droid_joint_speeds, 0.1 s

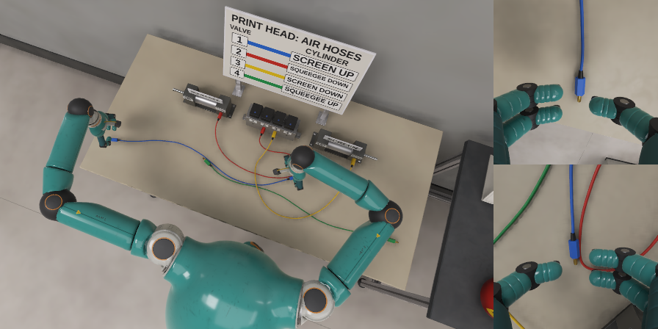R joints 111 52 -66 107 96 -97 45, 463 -69 55, 0 -1 -100, 81 58 -1, 25, tips 0 -22 129, 12 20 130, -12 20 130. L joints 128 120 -108 86 103 -86 4, 378 632 57, 1 0 -100, -97 -25 -1, 24, tips 0 21 130, 12 -20 131, -12 -20 131. Torso joints 379. Base. Camera 162 -3 1238, 23 9 -97, 34 -94 -1

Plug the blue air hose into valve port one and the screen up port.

[-0.19, -0.03, -0.08, 0.08, -0.21, 0.13, -0.05, 0.80, 0.000, 0.000, 0.000, 0.000, 0.000, 0.000, 0.000, 0.000, 0.000, -0.17, 0.01, -0.21, 0.11, 0.05, 0.39, 0.03, 0.81, 0.000, 0.000, 0.000, 0.000, 0.000, 0.000, 0.000, 0.000, 0.000, 0.000, 0.000, 0.000, 0.00]
